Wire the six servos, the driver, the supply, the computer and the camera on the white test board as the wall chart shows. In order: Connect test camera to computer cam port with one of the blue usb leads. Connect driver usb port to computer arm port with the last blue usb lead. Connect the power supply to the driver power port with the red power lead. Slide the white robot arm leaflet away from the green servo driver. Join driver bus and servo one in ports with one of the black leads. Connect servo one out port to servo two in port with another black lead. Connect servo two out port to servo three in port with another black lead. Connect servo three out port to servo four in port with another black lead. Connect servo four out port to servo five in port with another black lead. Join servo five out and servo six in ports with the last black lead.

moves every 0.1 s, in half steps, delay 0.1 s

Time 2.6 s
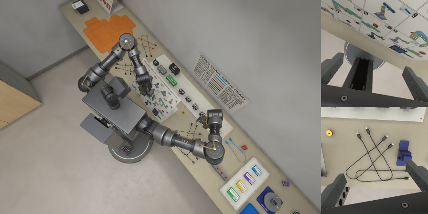C571 R603810314500600500582500443110e586721259 L493816376500600500582500443110e464716421

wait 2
L502500499499496498500
L505500496499490496500
L508502493496484495500
L513502489495478493500
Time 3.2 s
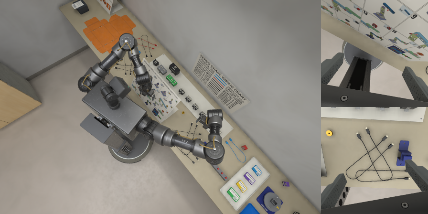C571 R603810314500600500582500443110e586721259 L494816375502600499585498447110e464716422

L517504488495472491500
L522502485492466490500e503520509
L525502482490460489500e503526514
L529502481487454488500e502526516
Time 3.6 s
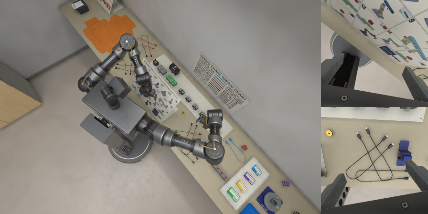C571 R603810314500600500582500443110e586721259 L498817373508600496594491466110e465719423

L530500478484448486500e503530514
L534498477482442485500e504534516
L536496476477438485500e502536516
L538494476473434484500e501534515
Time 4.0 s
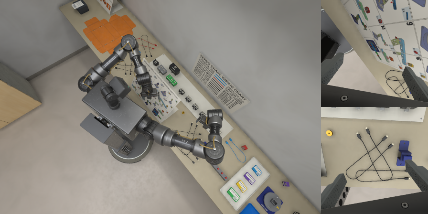C571 R603810314500600500582500443110e586722259 L504817368520597490598480504110e465725426

L540492475469430486500e502540516
L542490476465426487500e502542516
L545486477460422489500e502548516
L544484480456422490500e500548517
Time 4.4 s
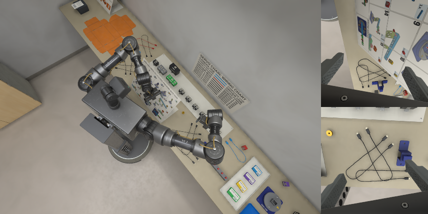C571 R603810314500600500582500443110e586721259 L513815363536592483580479556110e466733429

L543480482452422490500e497544516
L543478484448420491500e498546513
L541476489444422493500e497550514
L542474493442422493500e498550511
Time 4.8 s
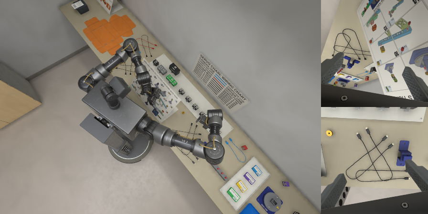C571 R603810314500600500582500443110e586722259 L522811360553582478537502593110e466742432

L539474496438424495500e494552513
L538472499437426495500e495550508
L534472505435430496500e493548511
L531472508435432496500e493546505
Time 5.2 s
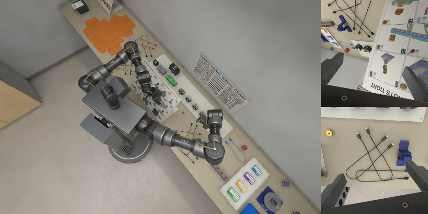C571 R603810314500600500582500443110e586721259 L530805359568570477487542590110e465752434

L529472511437436495500e496542506
L526474514437440495500e495544504
L523476517438446495500e491544503
L519480518441450496500e493540505
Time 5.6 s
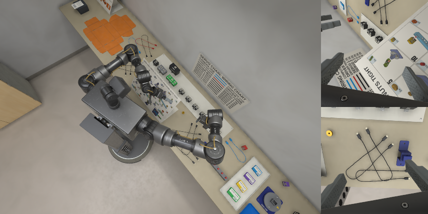C571 R603810314500600500582500443110e586721259 L535800362579558480457576549110e464760436

L518476519447456494500
L513484519449460495500
L511484517456464495500
L511486517460470495500
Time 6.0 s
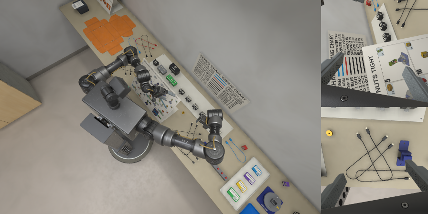C571 R603810314500600500582500443110e586721259 L539796366586548486452587503110e462768436

L509488514466476495500
L507492512473480497500
L503494509480484497500
L503496508487488498500
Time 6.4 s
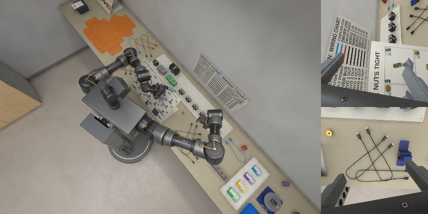C571 R603810314500600500582500443110e586722259 L541794369590543490456586476110e461771437

L499498504491494499500
hold
hold
hold
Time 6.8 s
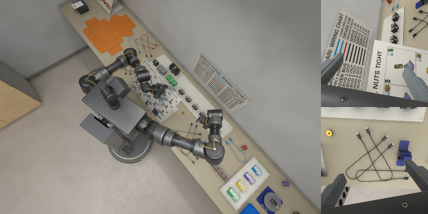C571 R603810314500600500582500443110e586722259 L541794369590542492457585470110e461773437

L500500500500500500462
hold
hold
hold
hold
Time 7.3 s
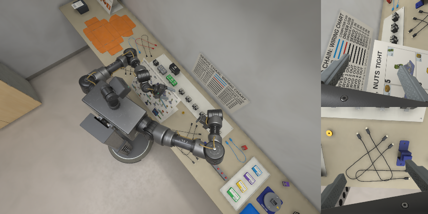C571 R603810314500600500582500443110e586721259 L541794369590542492457585470083e461773437

hold
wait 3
R500500500500498500500
R499500498503494501500
R502502495505488502500
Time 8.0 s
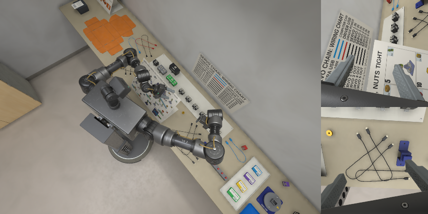C571 R604810314500600500583500444110e586721259 L541794369590542492457585470072e461773437

R504502492508482504500e494510479
R505504490510474505500
R503506490512468504500e492516471
R504510492515462505500e493522469 Le501506497
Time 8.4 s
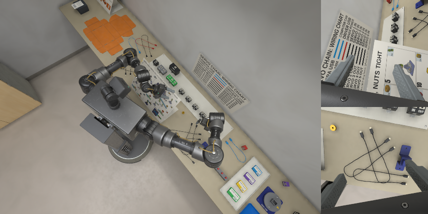C571 R604811312496600506590506457110e585724254 L541794369590542492457585470072e461773437

R502512495518456504500e492526467
R502516499523452504500e493536464
R501520502526448501500e494542466
R500522506527444499500e495546470
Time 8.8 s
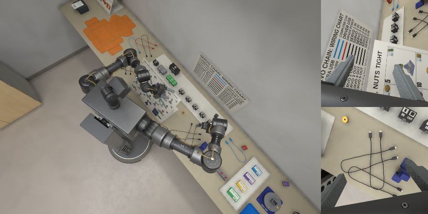C571 R605814312489598518598513488110e584730247 L541794369590542492457585470072e461774436

R499522515531438497500e499552475
R496522523532436495500e501554480
R496522529535436490500e502552487
R495522534536436487500e504548492
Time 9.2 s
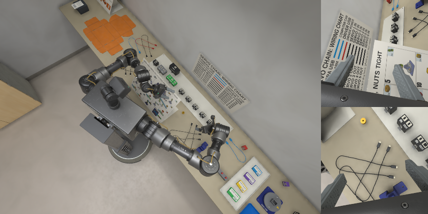C571 R604818315481593533594508533110e583740242 L541794369590542492457585470072e461774436

R493520539537436484500e506546498
R492518541536440483500e507546502
R492516543536442481500e509544507
R495510544534446481500e511538513
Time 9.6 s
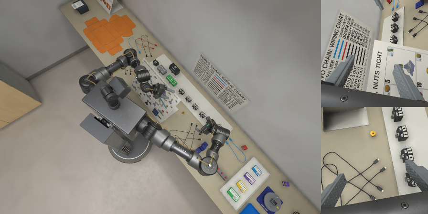C571 R603822323473585546571485569110e584750241 L541794369590542492457585470072e461774436

R493508541531450480500
R495506538527456482500
R495502534524464483500
R496502529521472486500
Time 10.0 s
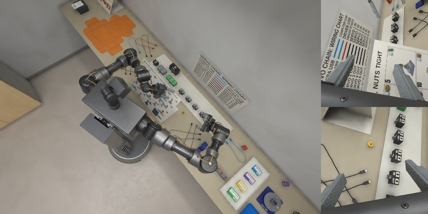C571 R602824331467578553541462583110e586756244 L541794369590542492457585470072e461773436

R497500520515478488500
R498500513510486492500
R498500507505494496500
R499500503502498499500
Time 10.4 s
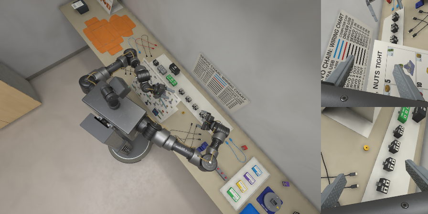C571 R602824335465576556526451583110e588760247 L541794369590542492457585470072e461773436

hold
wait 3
R497500503502496499500
R495502510505490496500
R492504518510484492500
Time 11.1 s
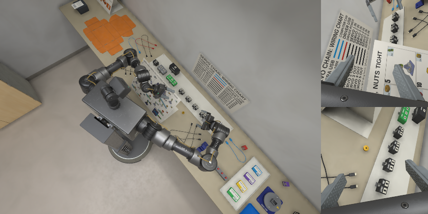C571 R601824335465575556525450583110e588760247 L541794369590542492457585470072e461773436

R488504526515476488500
R484504531520468484500e511514517
R481502541525460480500e511514526
R477500549529454475500e515512531
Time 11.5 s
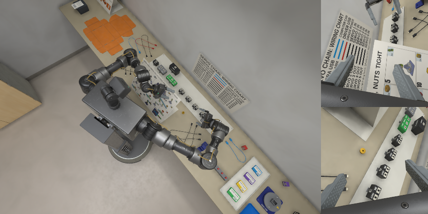C571 R599825340461572557508441580110e589763250 L541794369590542492457585470072e461773436

R474498556534448471500e516520537
R471494561537442467500e519518546
R470492564538440465500e521510552
R471486566541436462500e520500556
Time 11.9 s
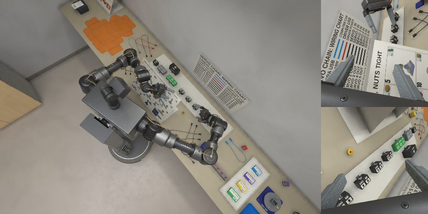C571 R594825350454568558469427561110e592767257 L541794369590542492457585470072e461773436

R470482564543434459500e519490557
R472476563544434456500e519484559
R476472562543434455500e518474562
R479472554541436455500e515468558
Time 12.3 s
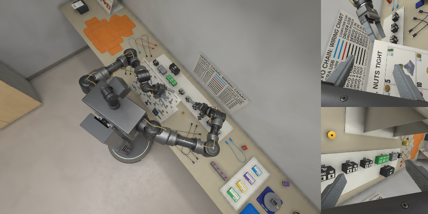C571 R588821364447565555430430514110e596765269 L541794369590542492457585470072e461774436

R484468549539436456500e510462558
R488468543537440457500e508456552
R493468534534444458500e506456547
R496468529531450461500e505452537
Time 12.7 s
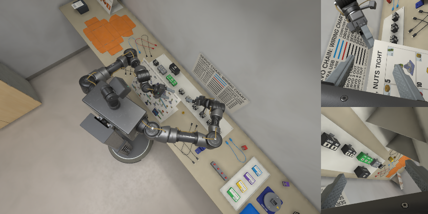C571 R585815374444567549417458463110e599758281 L541794369590542492457585470072e461773436

R500472523526454465500e503454533
R502472518523462468500e497456527
R505476513516470475500e499466520
R503482508512476481500e498472513
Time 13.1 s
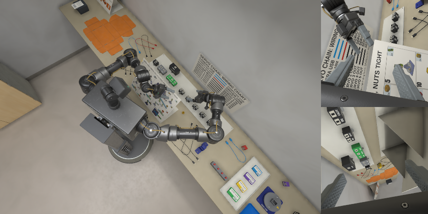C571 R585809379447572544428488432110e599749288 L541794370590542492457585470072e461774436

R501488504509484488500
R501494504504492494500
hold
R500500500
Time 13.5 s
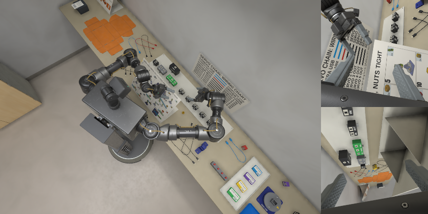C571 R585807380448574543436500423110e599745290 L541794369590542492457585470072e461773436

hold
hold
R498500501500500500462
hold
hold
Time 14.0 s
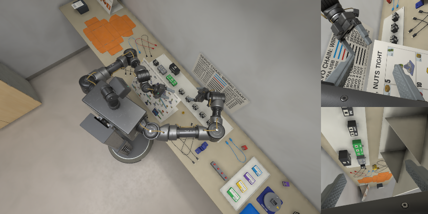C571 R585807380448574543436500423110e599745290 L541794369590542492457585470072e461773436

hold
hold
hold
hold
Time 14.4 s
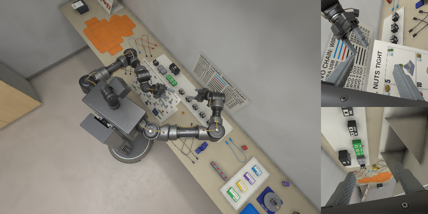C571 R585807380448574543436500423072e599745290 L541794369590542492457585470072e461773436

hold
B500500499
B499500494
B497500486
B495500478
R501498496 L500498494 B494500470
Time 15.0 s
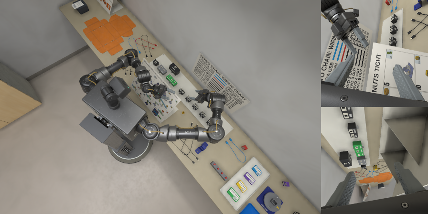C571 R586807377449574544434500425072e598745287 L542794367590542489457585471072e463773436

R501498496 B492500462
R501498496 B491500455
B489500449
B488501443
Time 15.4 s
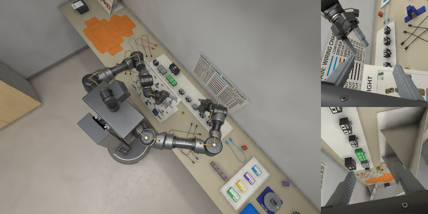C571 R590807357455574549426500433072e592745268 L545794352588542479454585476072e473773430

R499500498 L499500498 B487501436
B486501431
B485501427
B483501422
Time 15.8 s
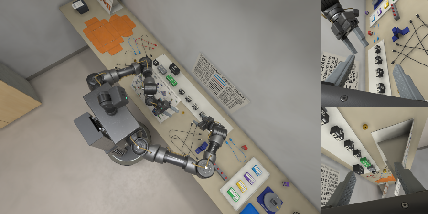C571 R592807324465574557415500447072e578745238 L546794328583542463450585485072e490773419

R497498499 B483501418
L497498499 B482501416
B482502414
B482502412
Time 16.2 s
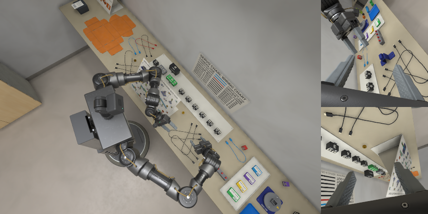C571 R585807283479574564405500469072e552745204 L541794298572542445448585497072e507773400

B482502411
B482502413
B482502413
B482502414
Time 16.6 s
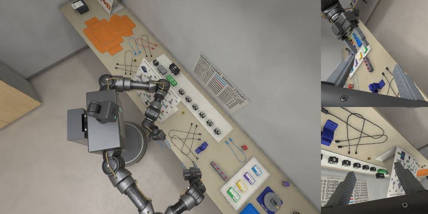C571 R567807242496574567400500494072e515745174 L529794267556542429449585510072e521773374

B482502417
B483501420
B484501424
B485501426
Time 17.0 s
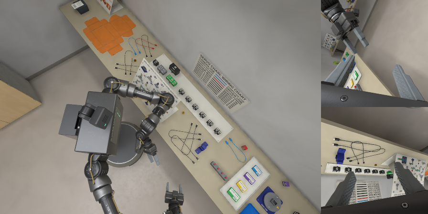C571 R541807209512574566402500517072e474745155 L510794243538542418452585522072e528773348

B485501430
B487501436
B488501442
B490501449
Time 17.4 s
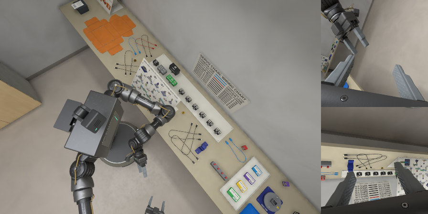C571 R515807187524574563407500536072e437745147 L490794226521542412458585531072e529773325

R503500503 L503500503 B491501456
B492501463
R503500503 B494501471
L501500502 B495501478
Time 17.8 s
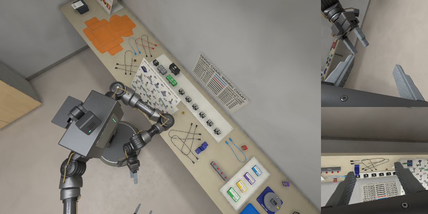C571 R496807177532574559412500547072e413745146 L477794218510542410462585536072e527773311

B497501485
R505500502 L503500503
hold
hold
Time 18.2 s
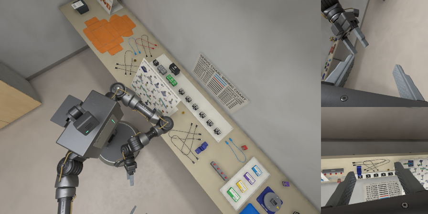C571 R491807174534574558414500550072e404745146 L473794216507542410463585537072e526773306

L503500501
hold
hold
hold
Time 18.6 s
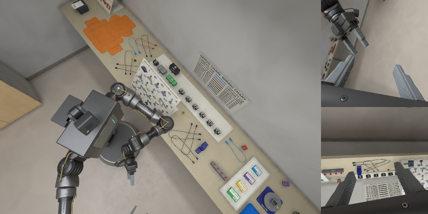C571 R491807174534574558414500550072e405745146 L473794217507542410463585537072e526773306

hold
hold
B504500499
B513500496
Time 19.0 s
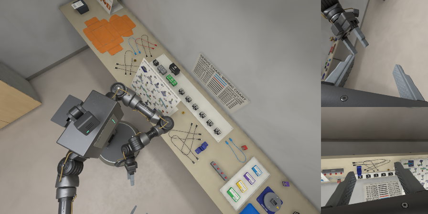C571 R492807174534574558414500550072e405745146 L473794217507542410463585537072e526773306

B524500492
B534499486
B544499481
B552498479
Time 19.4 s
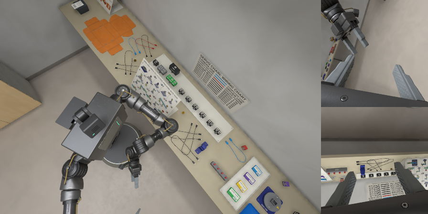C571 R499806169535574557414500552072e411745142 L482793211505542409464585537072e534773302

B559498478
B564498477
R500500500 B569498478
B571498477
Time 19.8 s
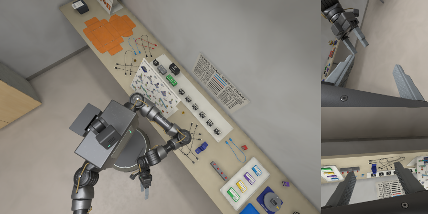C571 R513806153538574555417500556072e423745132 L498793196500542409466585539072e554773284

B573497477
L497500499 B572497478
B570498480
R500500500 L498500501 B566498484
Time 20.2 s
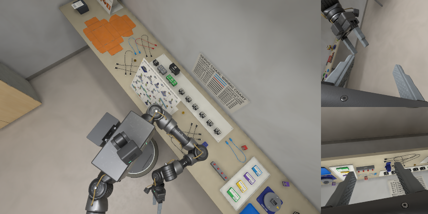C571 R530807132541574553421500562072e438745118 L517794177494542410468585542072e579773261

B561498484
B554498485
R497498503 B546499489
B537499492
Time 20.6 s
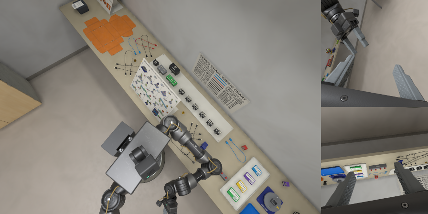C571 R543807115543574551424500565072e451745105 L533794160490542410470585543072e599774241

B526499494
B516499496
L496496506 B507499500
B502499505
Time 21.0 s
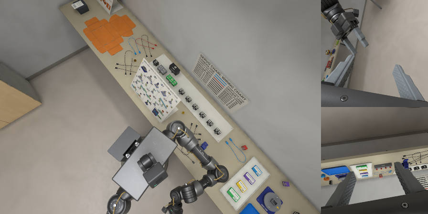C571 R549807109544574550425500567072e457745099 L539794153488542410471585544072e608774231

B501499512
B502499521
B503499529
R506502500 L506502500 B505499537
